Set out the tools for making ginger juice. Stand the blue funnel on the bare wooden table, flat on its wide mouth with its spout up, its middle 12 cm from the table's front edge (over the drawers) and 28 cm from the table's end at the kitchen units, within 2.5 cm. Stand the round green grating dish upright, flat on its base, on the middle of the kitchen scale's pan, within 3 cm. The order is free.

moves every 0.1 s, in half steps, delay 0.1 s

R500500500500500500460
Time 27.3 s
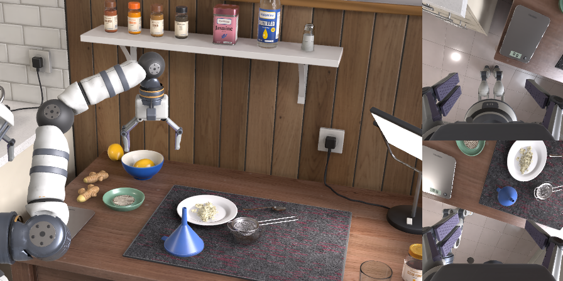C523 R466669632500600500600500506120e409639607 L355679629500600500600500506120e295644606

R498506506501502503460
R497516514500508504460
R493536529503514508500
R489554545506522513500
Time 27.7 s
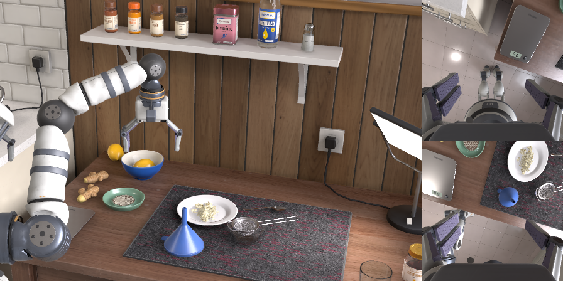C523 R465671634498600500600502503120e409639607 L355679629500600500600500506120e295644606

R485570559507530516460
R484578569508534518460e508536535
R483582571509536521460e509538536
R482582572509536521460e510538534
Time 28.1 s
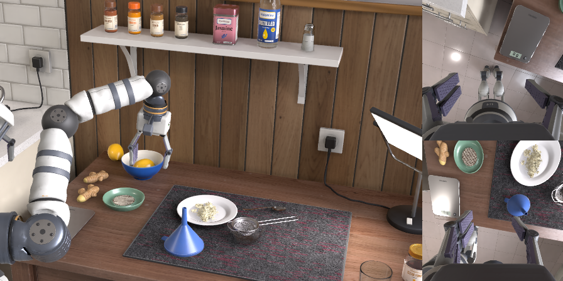C523 R462685646488599506598513483071e410644613 L355679629500600500600500506120e295644606

R484582573509536521465e510538530
R484584573511536522500e509540527
R482586572511536522500
R480586572511538522500
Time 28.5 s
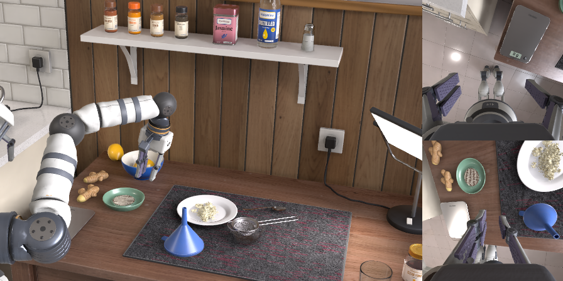C523 R459702660476596516588528461026e413652619 L355679629500600500600500506120e295644606

R479586569510538519500
R479586569510538519500
R477584564510534519500e499544523
R478582556509528516500e496546522
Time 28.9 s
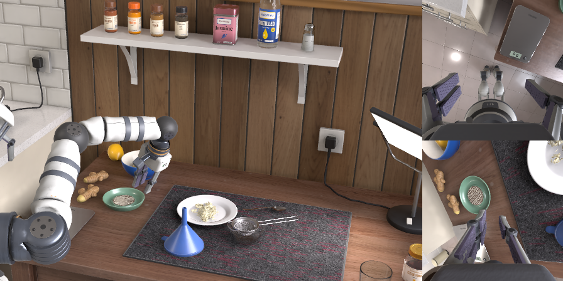C523 R455719674469591528570542443026e414660624 L355679629500600500600500506120e295644606

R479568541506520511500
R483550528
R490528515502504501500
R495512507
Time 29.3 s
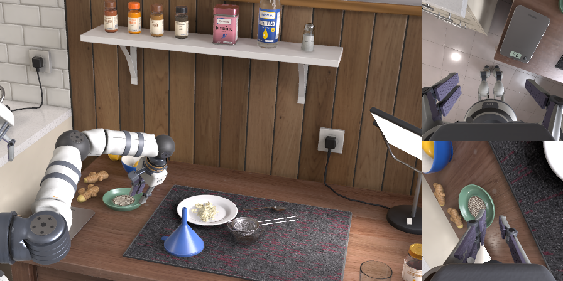C523 R451731681466588535560548437026e414667627 L355679629500600500600500506120e295644606

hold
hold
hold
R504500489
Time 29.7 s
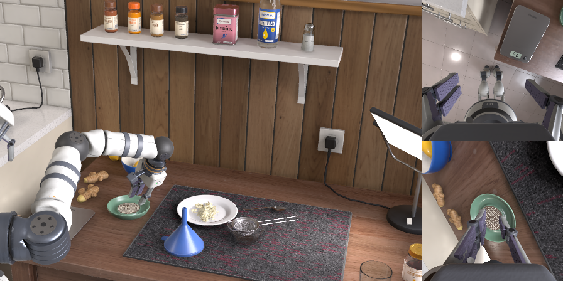C523 R451732682467587535560548436026e413668628 L355679629500600500600500506120e295644606

R509502478
R518502460
R522502451
R523502453e503494497
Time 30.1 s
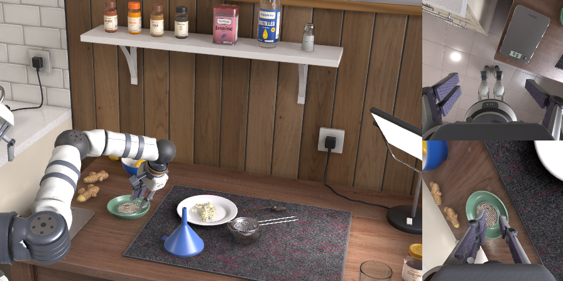C523 R453733676467587535560549437026e413667627 L355679629500600500600500506120e295644606

R515504467
R509502482
hold
R501500498
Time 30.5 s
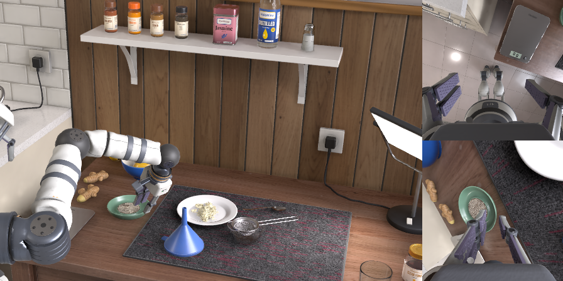C523 R456733670467587535560549437026e414666627 L355679629500600500600500506120e295644606

hold
hold
R497506503
R494516504
R491528507
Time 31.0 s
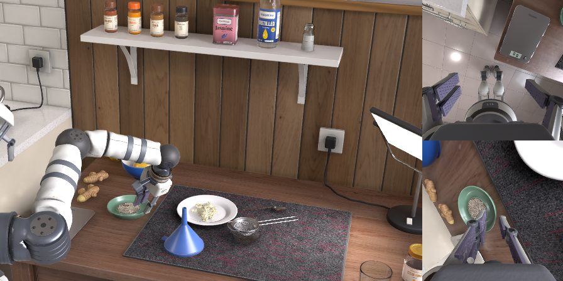C523 R455734670466587535560549437026e414666627 L355679629500600500600500506120e295644606

R488536508
R488532508
R491522505
R497512503
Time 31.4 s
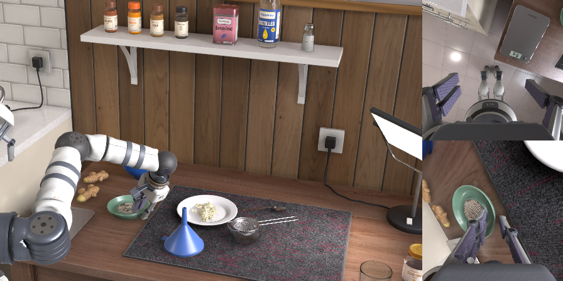C523 R453740672466587535560548436026e413668628 L355679629500600500600500506120e295644606

hold
R500500500
hold
hold
R500500500500500500474
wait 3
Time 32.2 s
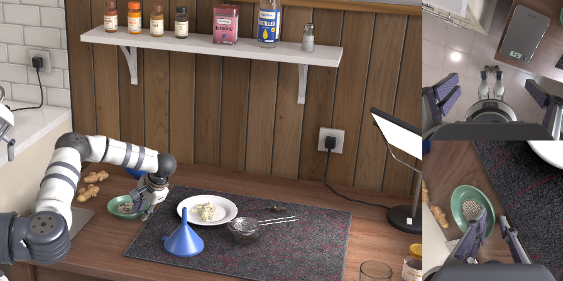C523 R453741672467587535560548436026e413669628 L355679629500600500600500506120e295644606

hold
hold
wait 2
R500494500
R500484500
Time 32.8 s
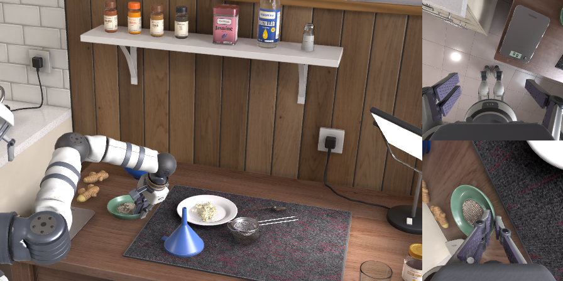C523 R453741672467588535560548436008e413669628 L355679629500600500600500506120e295644606

R500468500
R500452500e492482493
R500446500
R500458500
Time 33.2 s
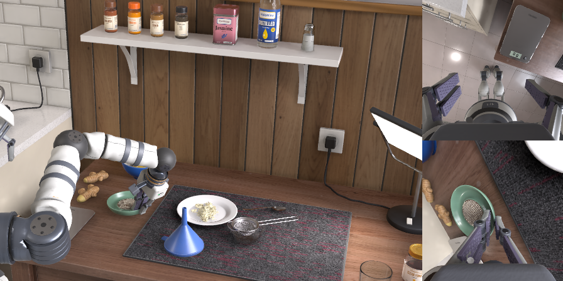C523 R453736672467588535560548436008e412667627 L355679629500600500600500506120e295644606

R500474500
hold
hold
R500498500
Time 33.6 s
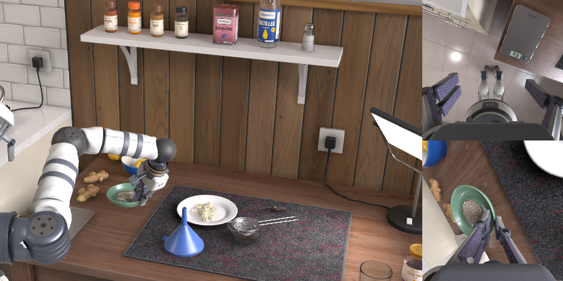C523 R453730672467588535560548436008e411664626 L355679629500600500600500506120e295644606

R500498500502500501500
hold
hold
R489500496502496501500
R474498490502490501500
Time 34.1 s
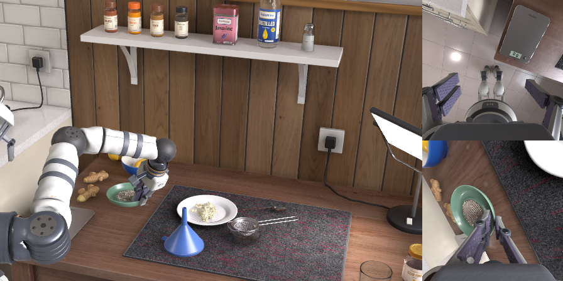C523 R453730672467588535560548437008e411664626 L355679629500600500600500506120e295644606

R447498481500482500500
R427498473499476502500e447492492
R406498465499468502500e432492488
R397498461499464502500e427492484
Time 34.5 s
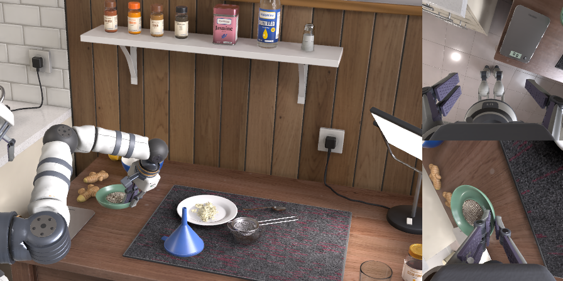C523 R444730669464588532567548443008e405662625 L355679629500600500600500506120e295644606

R391496461499462502500e429478472
R393498460499462502500e439466463
R395502461499462502500e450458457
R403510464499466502500e466454456
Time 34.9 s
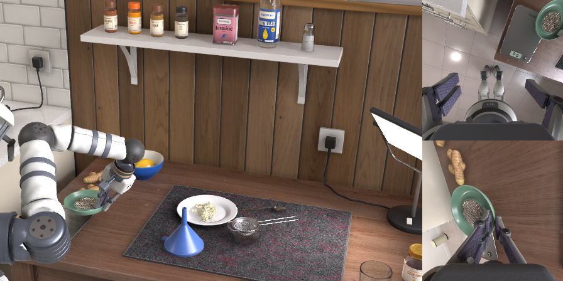C523 R423730662457588522579548461008e390659620 L355680629500600500600500506120e295645606

R427524473499476502500e484466470
R454532482e500480485
R480530490e510488496
R493520497e514494501
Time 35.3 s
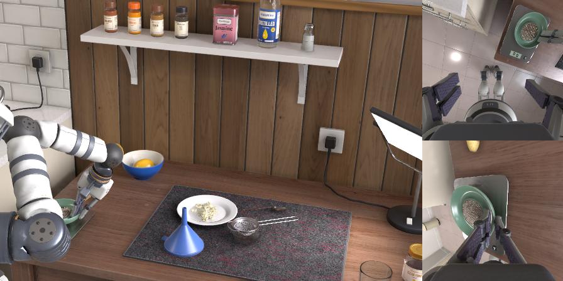C523 R408734656454588514584548475008e385652614 L355679629500600500600500506120e295644606

R500508500e512496503
Re508498501
hold
hold
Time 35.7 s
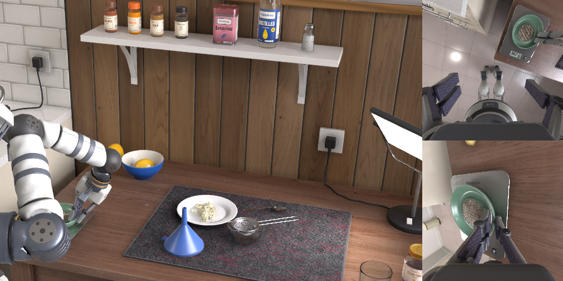C523 R407736656454587514584549475008e387651614 L355679629500600500600500506120e295644606

hold
R500498500
hold
hold
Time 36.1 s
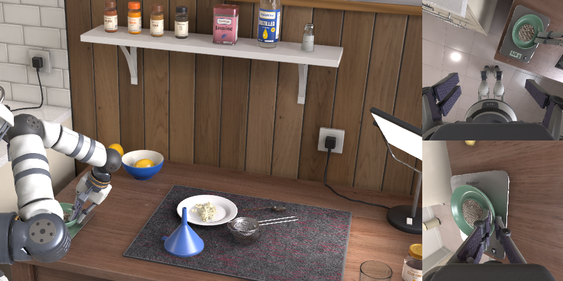C523 R407736655454588514584548475008e387651613 L355679629500600500600500506120e295644606

hold
R500500500499500502518
hold
hold
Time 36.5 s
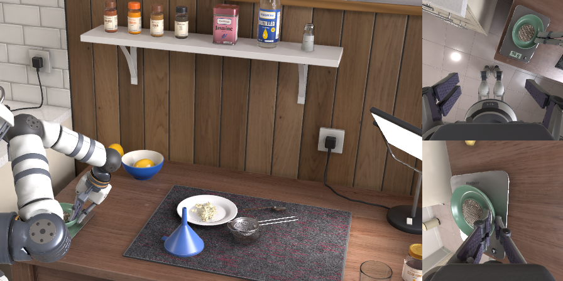C523 R407736655454588514584548475008e387651613 L355679629500600500600500506120e295644606

hold
hold
hold
R503496499
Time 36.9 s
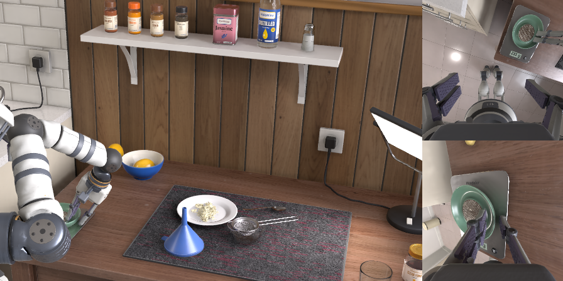C523 R407736655453587514584549475026e387651614 L355679629500600500600500506120e295644606

R507486498501498498500
R519468497
R533444492497498497500
R550428488494498493500
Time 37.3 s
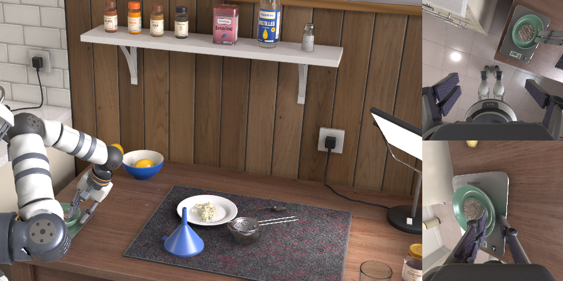C523 R409733655454588514584548475026e388650613 L355679629500600500600500506120e295644606

R567418483490496487500e522478489
R581422480485494483520e529486497
R594432481481494482500e541492505
R604444481481494482500e555496513
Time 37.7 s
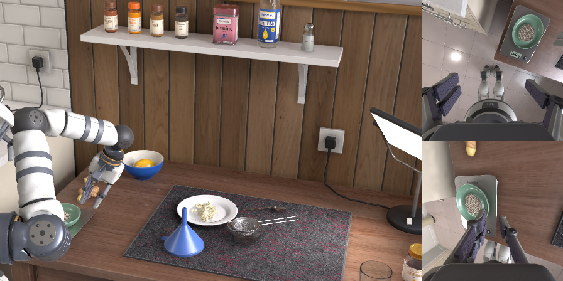C523 R421718652460591507588541475026e392645610 L355679629500600500600500506120e295644606

R611452481481494482500e562500516
R612460482482492480500e566506518
R614466483482492480500e568512518
R617470482482492480500e572516518
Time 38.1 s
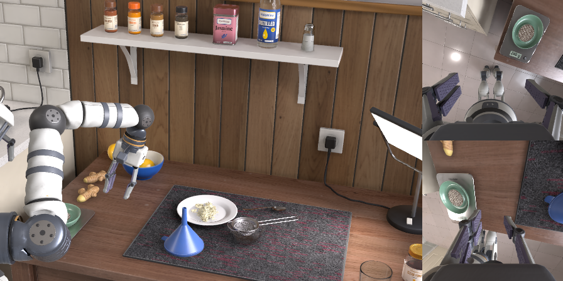C523 R442708648471596494593526475046e404645613 L355679629500600500600500506120e295644606

R620476481482494480500e575522517
R618482480484494481500e576528515
R620484479484494481500
R616492479486494481500
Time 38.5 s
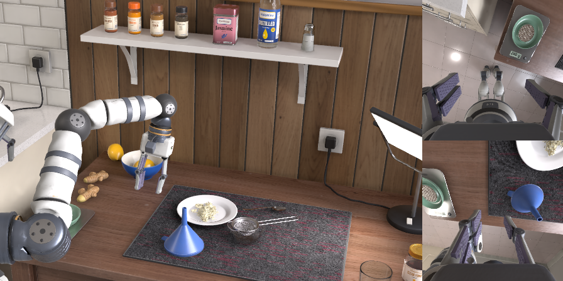C523 R465702644484597482597512477046e419649616 L355679629500600500600500506120e295644606

R606508477489494485500
R585524480493496491500
R552532484
R521530491
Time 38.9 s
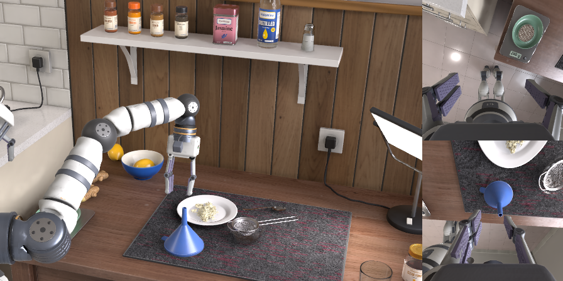C523 R486703640493596473598501480046e435655616 L355679629500600500600500506120e295644606

hold
R500506500
hold
hold
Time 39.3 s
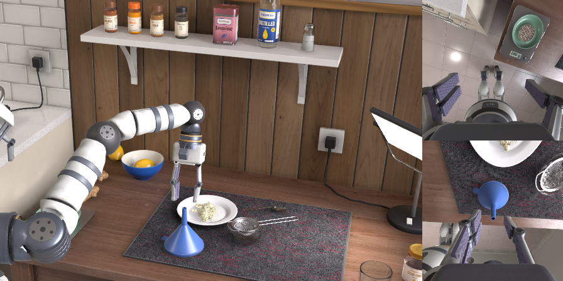C523 R488707639494596473598501480046e436656616 L355679629500600500600500506120e295644606

R499506497
R500516496
R498530493
R497540490
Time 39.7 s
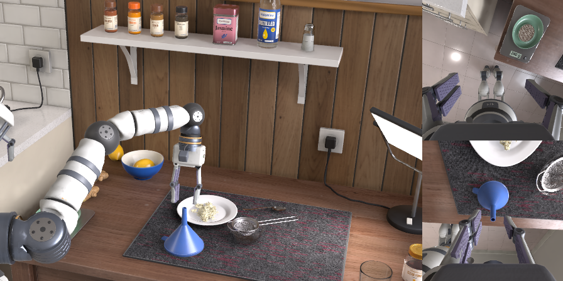C523 R488709638494596473598500480046e435656617 L355679629500600500600500506120e295644606

R496544488e481510514
R499544487e482510512
R499534491
R498524495
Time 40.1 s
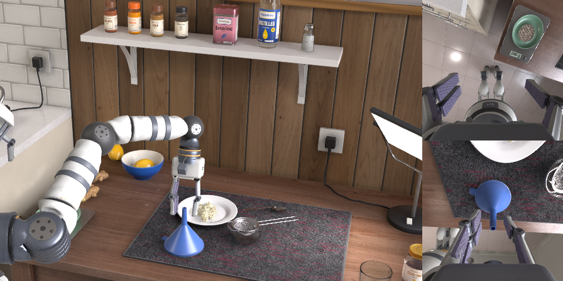C523 R488718636494596473598500480046e432657619 L355679629500600500600500506120e295644606

R499510497
hold
hold
R500500500
hold
R500500500500500500465
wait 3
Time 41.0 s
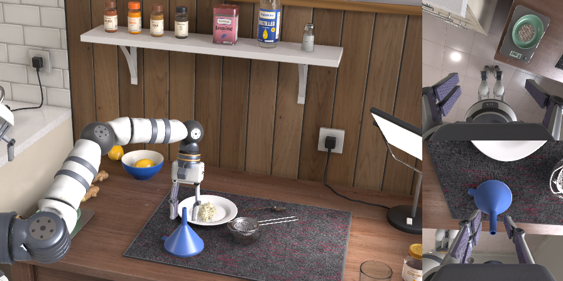C523 R487720635494596473598500480046e431658619 L355679629500600500600500506120e295644606

hold
hold
hold
hold
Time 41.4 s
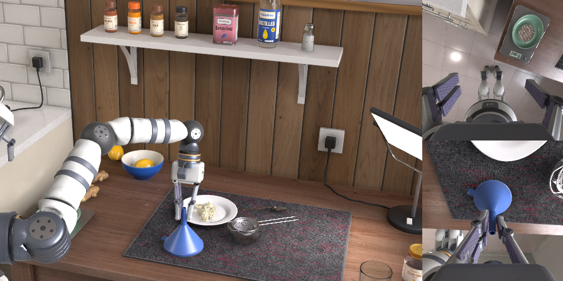C523 R488720635494596473598500480016e431658619 L355679629500600500600500506120e295644606

R500494500
R500482500
R500472500
R500468500
R498474499
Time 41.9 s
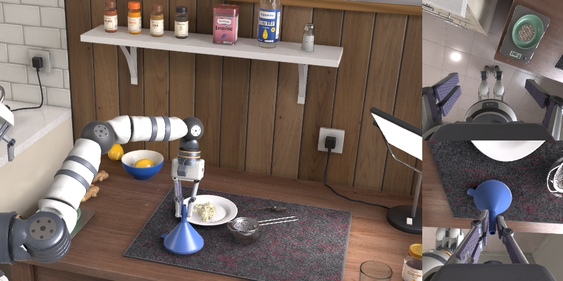C523 R488717635494596473598500480016e432657618 L355679629500600500600500506120e295644606

hold
hold
hold
R489500500
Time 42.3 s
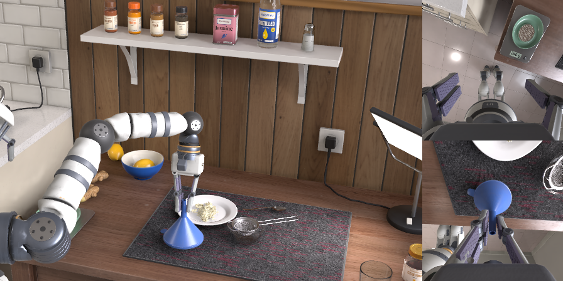C523 R487713635494596473598500480016e432655618 L355679629500600500600500506120e295644606

R476500501
R452500502
R432502503
R411502503e412484504
